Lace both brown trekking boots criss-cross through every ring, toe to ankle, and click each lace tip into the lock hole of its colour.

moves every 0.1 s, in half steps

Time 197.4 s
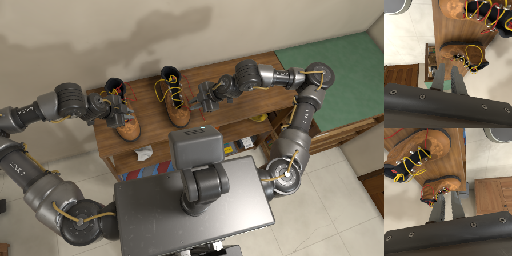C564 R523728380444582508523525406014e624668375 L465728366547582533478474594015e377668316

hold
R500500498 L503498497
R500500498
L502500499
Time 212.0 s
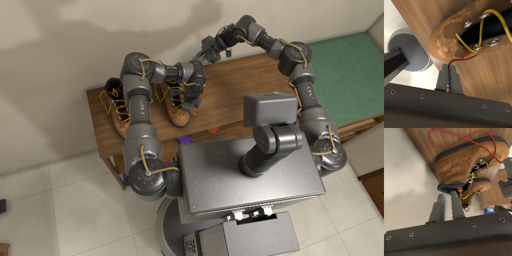C564 R528738446436577494526514405014e614674403 L524772397500600501534499594004e472678381

R493512483501496504500 L455490489504462499500
R491514478501496506500 L455492489506462499500
R491514478503496507500 L455492491506464499500e459486489
R491514478503496507500 L455494491506464501500e465472490
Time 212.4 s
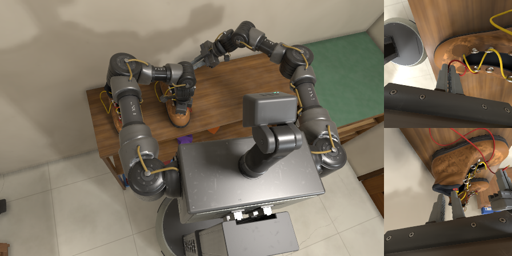C564 R526741441433574493529517406014e617678403 L514770395500600505507495600004e462677378

R491512478 L455492491506462501500e461480488
R493514479501496504500 L455492489506462499500e458490485
R490514476503496507500 L455492491506464499500
R487522470503496509500 L455490503508468501500
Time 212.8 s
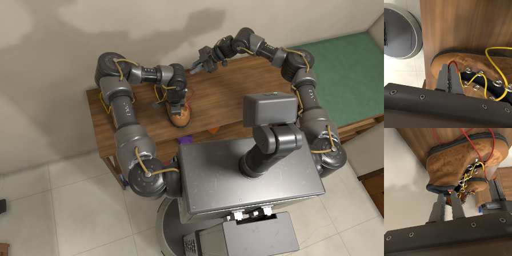C564 R524744436430572493530520407014e620682403 L504769393498599510480490597004e453674376

R486526461504494511500 L459486516510470504500
R485528457504492513500 L462486520510472504500e487478494
R483530455504492513500 L466488521510474504500
R477540440505490517500 L471504528512484504500
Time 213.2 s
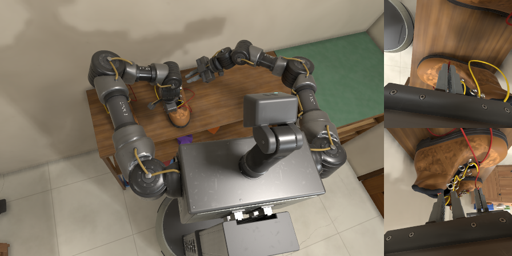C564 R520751427425565491533526409014e624690401 L497766398493598517461482590004e449670374

R470550422509488522500 L481524533512496504500
R465558415508486524500 L496544528514504498500
R466556420509488522500 L507556519515510492500
R478546450506492513500 L508542515512510490500
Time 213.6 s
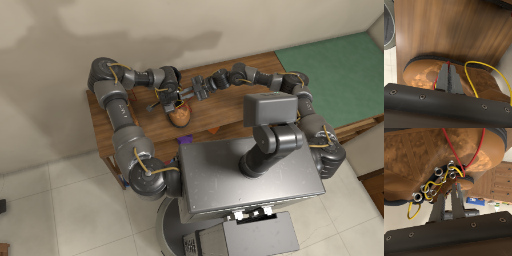C564 R513763410417554487537536414014e628706397 L496776403496596526464474590004e447677373

R487540478 L506522515506506489500
R491534494 L506510515504502490500
R493534495 L504508515503502492500
R496520497e490506498 L503506509503502494500
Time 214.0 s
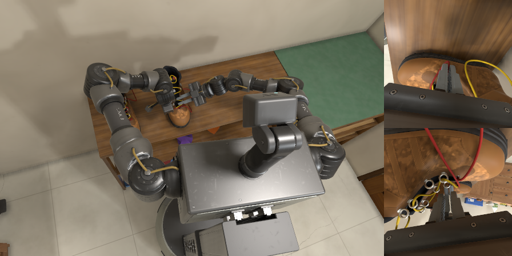C564 R511770409416553487537537415014e625712394 L497778406503596529464474590004e444681370

Re498500500 L501502504
hold
hold
hold
hold
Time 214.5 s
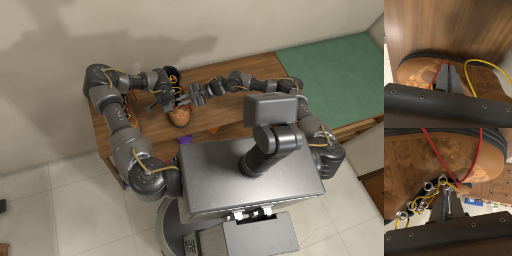C564 R511770409416553487537537415014e625712394 L497778406504596529464474590004e443682370

L502500500
L506498501
L508498501
R500500500 L508498501500500502500
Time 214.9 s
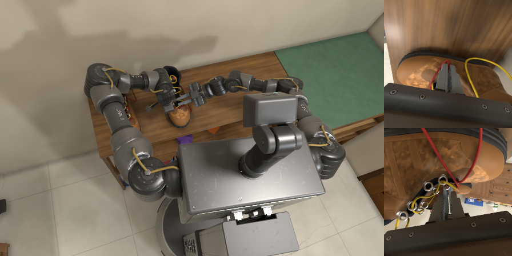C564 R511770409416553487537537415014e625712394 L498778407503596529464474590004e444682370

R496508501500500502500 L510498502
R491514503 L514498504
R491514503 L515498506
R493510503 L515498504
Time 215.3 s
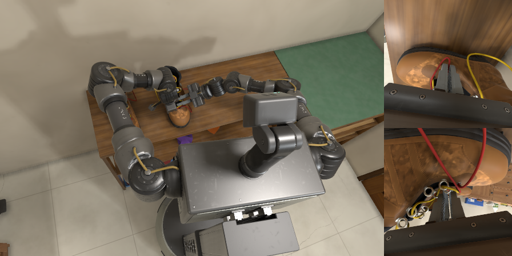C564 R510773409416552487537537415014e623713394 L501778408503596529464474590004e447682372

R495510503 L515498504
R495510503 L514498504e513492508
R494510501 L510498504
R492510501
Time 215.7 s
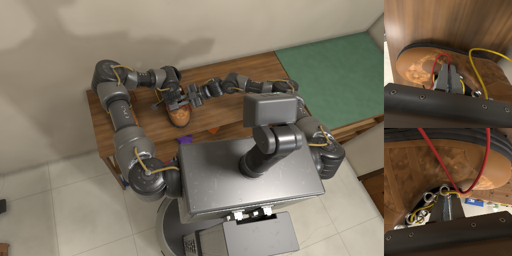C564 R509775410416552487537537415014e621715393 L503777409503596529464474590004e450681374

R492506499
R494504499
hold
hold
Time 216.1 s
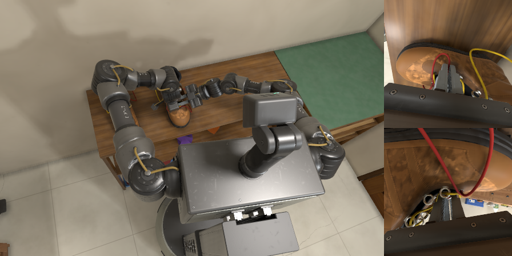C564 R508776410416552487537537415014e620715393 L503777409503596529464474590004e450681374

R500500498500500500493
R500500500500502500493
R500500500500502500493
R500500500500500500495
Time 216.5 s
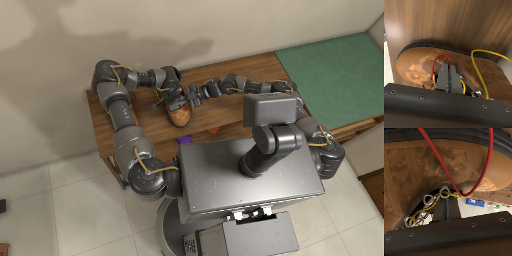C564 R508776410416552487536537415006e620715393 L503777409503596529464474590004e450681374

hold
hold
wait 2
L500500498500500500510
L500500498500500500509
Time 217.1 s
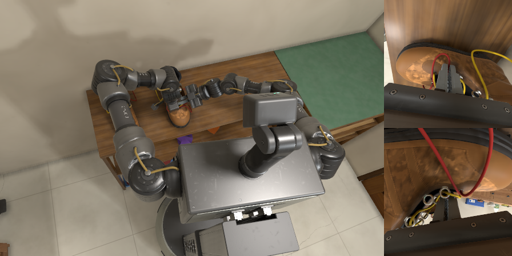C564 R508776410416552487536537415004e620715393 L503777409503596529464474590004e450681374

hold
hold
hold
R502500498503506492500
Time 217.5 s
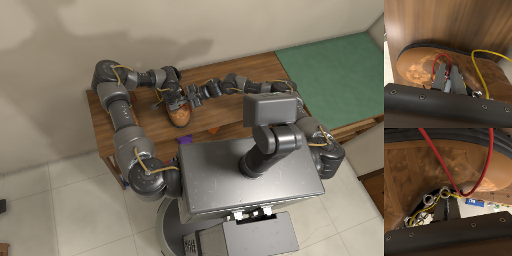C564 R508776410416553488536537415004e620715393 L503777408503596529464474590013e450681374

R506498501506510485500
R512494502509512479500 L496498499
R515492504510510477500 L494498497
R520492503507508481500e504466513 L494498497
